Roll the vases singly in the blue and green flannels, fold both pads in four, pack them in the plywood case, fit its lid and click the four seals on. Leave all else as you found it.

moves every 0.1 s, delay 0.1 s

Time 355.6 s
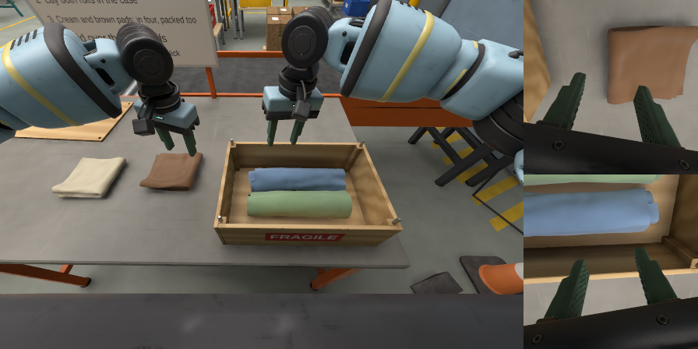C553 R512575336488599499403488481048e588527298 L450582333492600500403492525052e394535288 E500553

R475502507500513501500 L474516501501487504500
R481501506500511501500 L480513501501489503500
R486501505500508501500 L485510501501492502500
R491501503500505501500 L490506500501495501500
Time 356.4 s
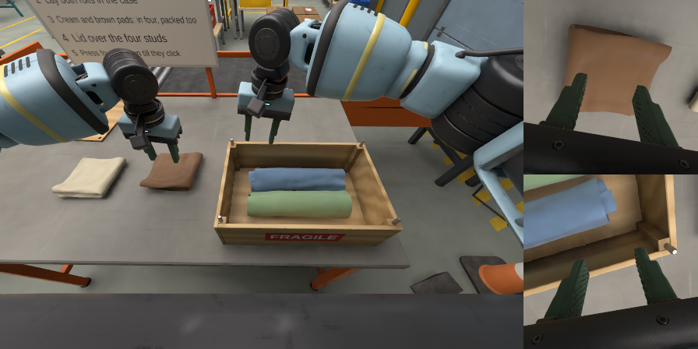C553 R500576339486599500401486503048e575528301 L438589333486599500401486503049e387538283 E500553

hold
B500502500
B500507500
R499500500 L499500500 B501513500
B501518500
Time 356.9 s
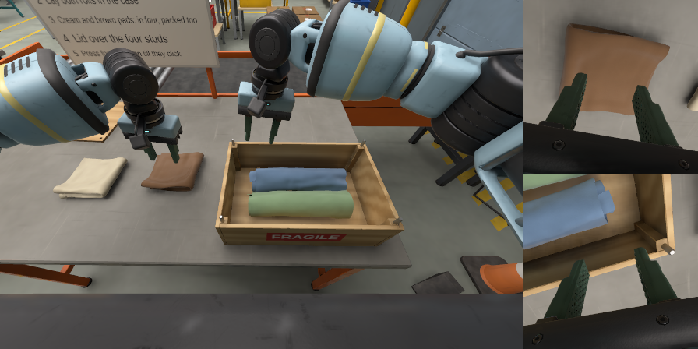C553 R500576339486599500401486503048e575528301 L438589333486599500401486503049e388538283 E500553

B501523500
B501527500
B501530500
B501532500
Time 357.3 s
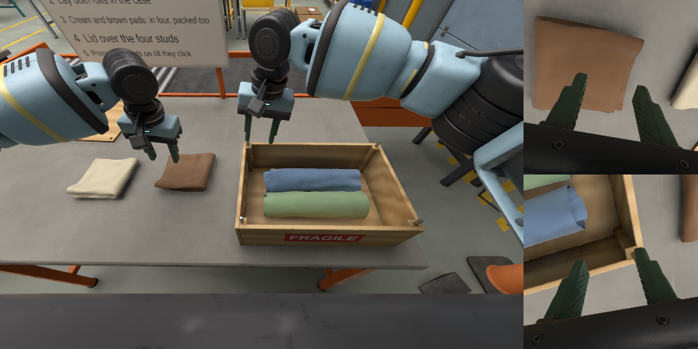C553 R500576339486599500401486503048e577528301 L438589333486599500401486503049e389538283 E500553

B502534500
B502535500
B502536500
B501535501
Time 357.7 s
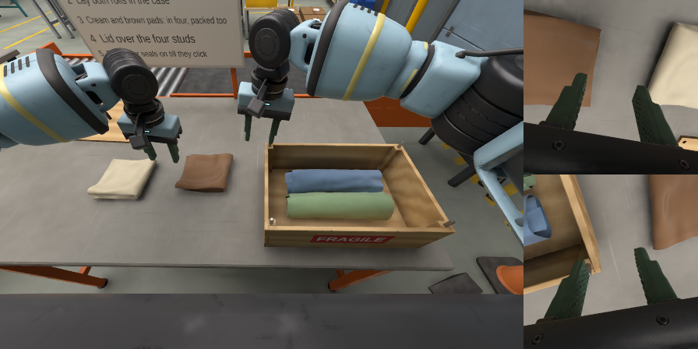C553 R500576339486599500401486503048e575528301 L438589333486599500401486503049e387538283 E500553

B501533501
B501531500
B501528500
B501524500
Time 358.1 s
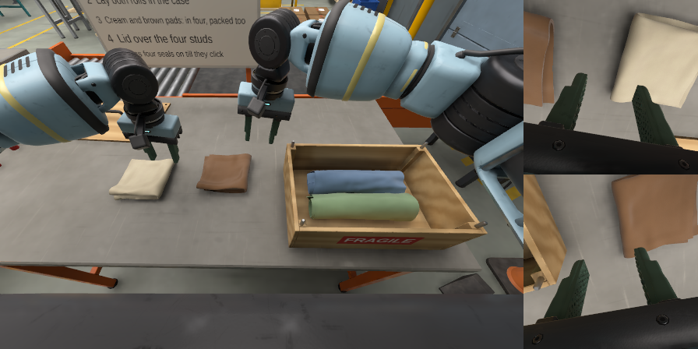C553 R500576339486599500401486503048e577528301 L438589333486599500401486503049e389538283 E500553

B501519500
B501515500
B501510500
hold
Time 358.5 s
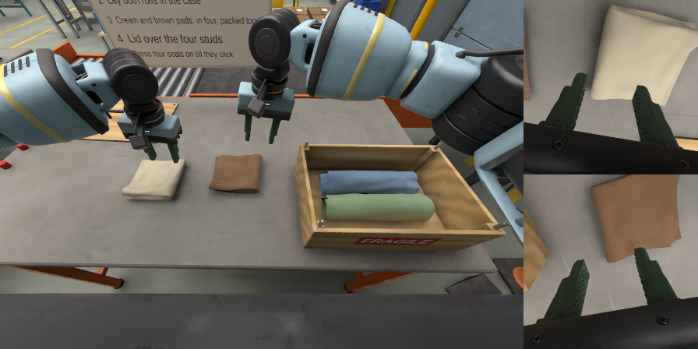C553 R500576339486599500401486503048e576528301 L438589333486599500401486503049e388538283 E500553

hold
hold
hold
hold
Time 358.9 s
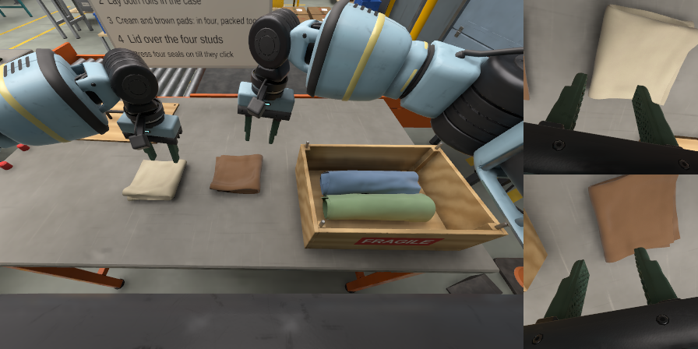C553 R500576339486599500401486503048e575528301 L438589333486599500401486503049e387538283 E500553

R499504500 L500503500
R500509500 L501506500
R500514499 L501509500
R500517499500501500500 L501511500
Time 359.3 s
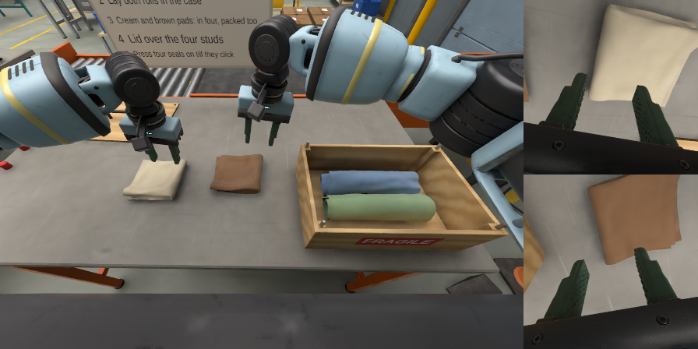C553 R500579339486599500401486503048e575529301 L438591333486599500401486503049e388539283 E500553

R500519499 L501512499
R499519499500501500500 L501512499
R499518499 L501512500
R499518499 L501512500
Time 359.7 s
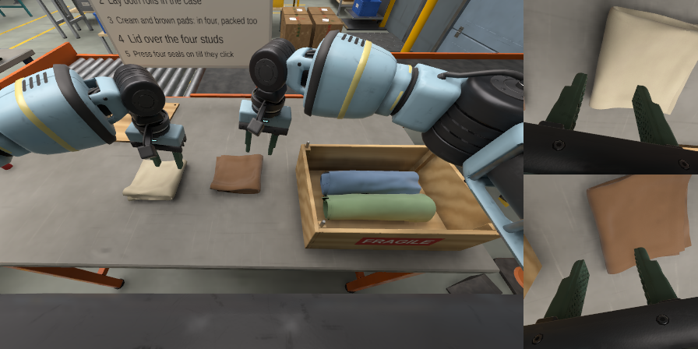C553 R500587338486599501401486504048e575534301 L439596333486599500401486503049e388541283 E500553

R499519500500501500500 L501512500
R500519499 L501512500
R500518499e500506500 L500512500
R500519500500501500500 L500512500
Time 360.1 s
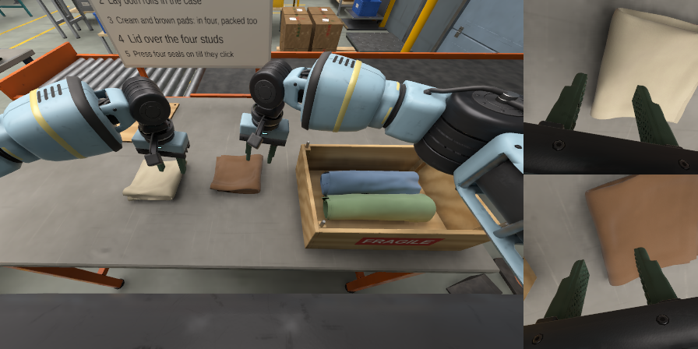C553 R499595338486599501401486505048e575538301 L439602333486599500401486503049e388544283 E500553

R500518500 L500512500
R500518500 L501512500
R500519500 L501512500
R500519499 L500512500
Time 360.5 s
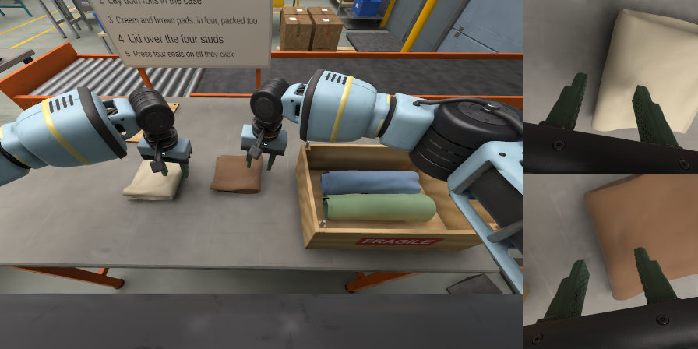C553 R499604338486599501401486506048e575542301 L439607333486599500401486503049e389546283 E500553

R500515500500500499500 L499510500500500499500
R500513500 L500509500
R500510500 L500506500
R500507500 L500504500e500498500
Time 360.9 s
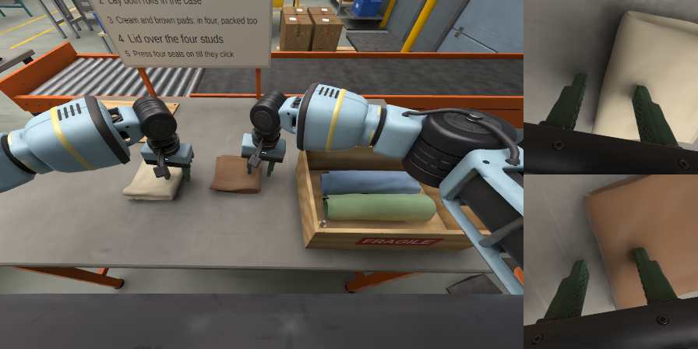C553 R499610338487599501401487506048e574546300 L439611333487599500401487503049e389549282 E500553

hold
L500501500
hold
R500501500
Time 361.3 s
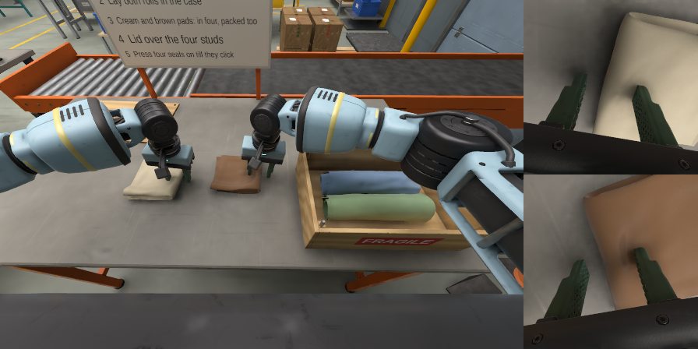C553 R499611338487599501401487506048e574547300 L439612333487599500401487503049e389549283 E500553

hold
R500502500 L500502500
R500503500 L499503500
hold
R499502500 L499502500
R499503500 L500503500
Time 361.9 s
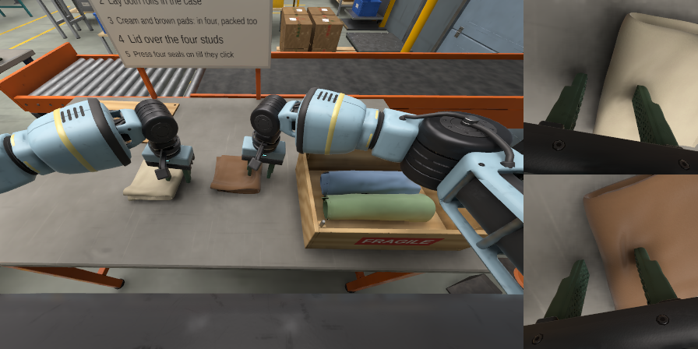C553 R499612338487599501401487506048e574547300 L439613333487599500401487503049e389549283 E500553

hold
R500503500 L499503500
L499503500
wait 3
R501503500500501499500 L500504500
R500503500500501499494 L500504500500500500494
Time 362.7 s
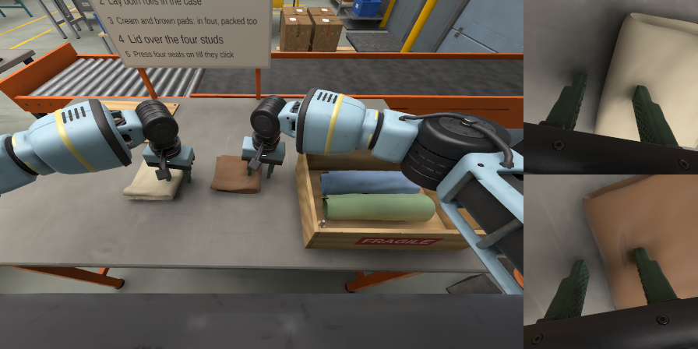C553 R499612338486599501401486506048e574548300 L439613333487599500401487503049e389549283 E500553

R498503500500500500500 L498503500500500501500
R498504501500500501493 L497503500500500501493
R497503501500500502500 L496504500500500502500
R498503500500500501494 L496503500500500501494
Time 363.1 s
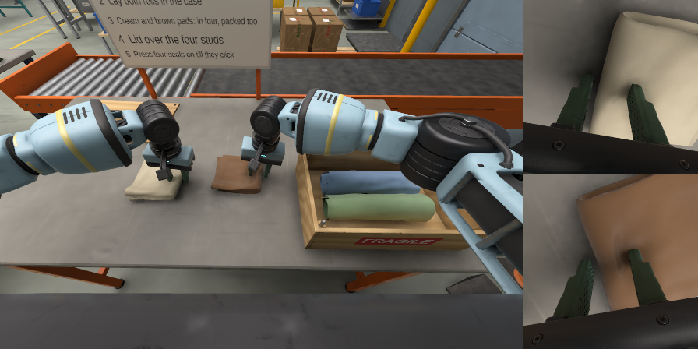C553 R498612339485599501401485507036e574548300 L438613333485599501401485503036e389549283 E500553

R497503500500500501500 L496503500499500501500
R497504501499500500494 L496503500499500501494
R496503501 L496503500
R497503500500500499494 L496504500500500499494
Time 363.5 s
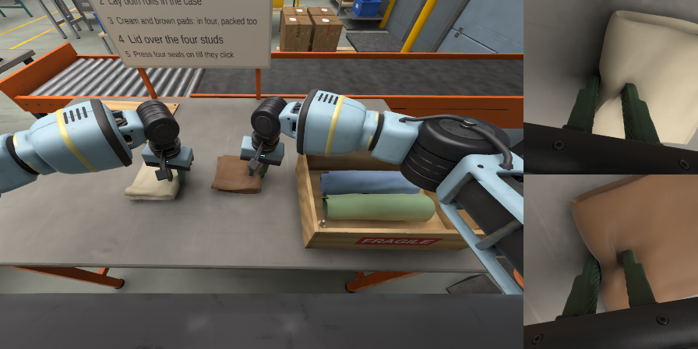C553 R497612339483598501402483507025e574548300 L437613333482598500402482503025e389549283 E500553

R497504500 L495503500
R497504500500500500495 L496503500500500500495
L496504500
R498504501499500499495 L497504500499500500496
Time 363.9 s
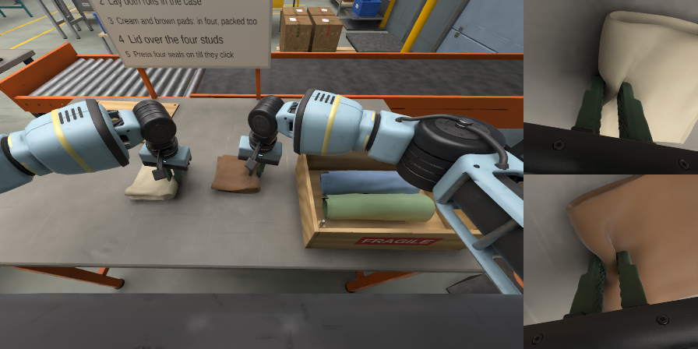C553 R496612339483598502402483506016e572548301 L436613333483599501402483503016e388549282 E500553

R497504501 L497504500
R498504500500500500495 L497504500500500500495
hold
R499504500
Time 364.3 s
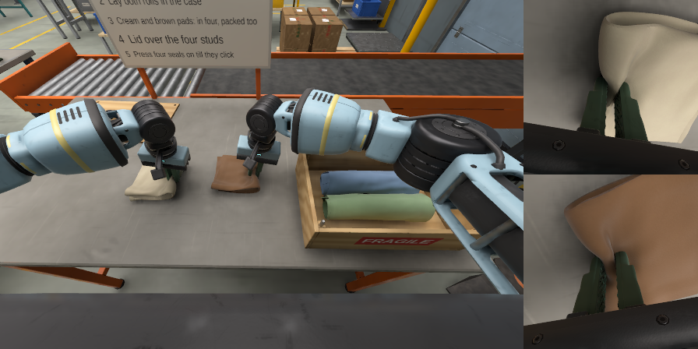C553 R495612339483599501402483506012e572548301 L435613333483599501402483503010e388549282 E500553

R499504500
R499504500500500499496 L499504499499500500497
L499504499499500500497
L499504500499500500497
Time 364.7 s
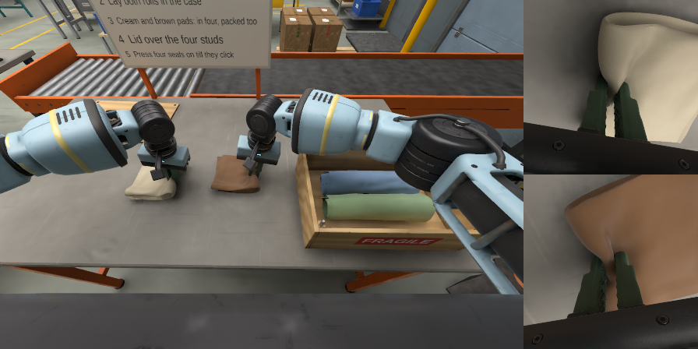C553 R495612339483599502402483506011e571548301 L435613333483599501402483503010e387549282 E500553

R500504500499500500500
hold
hold
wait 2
R497498500 L496499499
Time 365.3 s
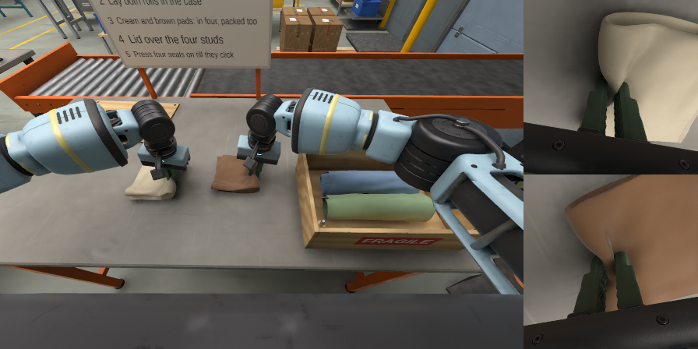C553 R495612339483599501402483506011e571548301 L435613333483599501402483503009e388549282 E500553

R495491499 L494492499
R493482499500500500497 L492483500
R492475499500500500497 L493476500
R493471498500500500497 L495473499
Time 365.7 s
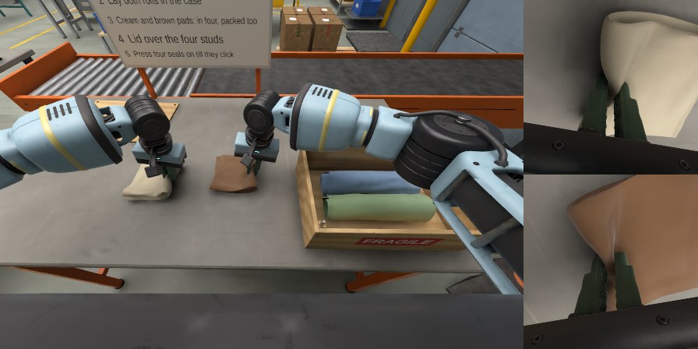C553 R493607338483599501402483506010e571546301 L433609333483599500402483503009e386547280 E500553

R496472497500500500497 L495472498
R498471498500500499500 L497473498500499499497
R500472498500499498500e498481501 L501473498500499499504
R501471496500498497500 L503473498500500498500e499487500
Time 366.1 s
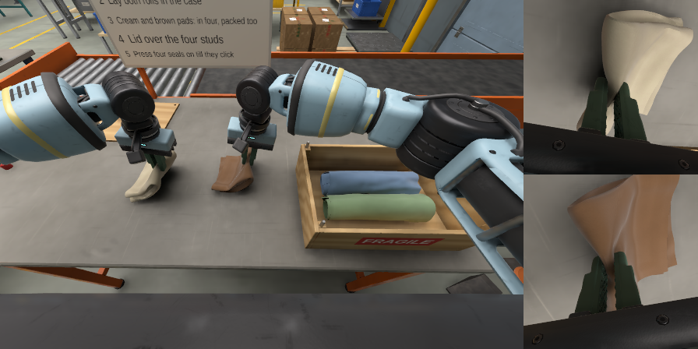C553 R491593337484599501401484506009e569538301 L431595332484599501401484502009e384541279 E500553

R503471495499498497500 L504472498500500497500e498485499
R504471494499499497500 L505473497499499497500
R505472494500499497500 L506474496499499497500
R506473494500498497500 L508473496500499497500
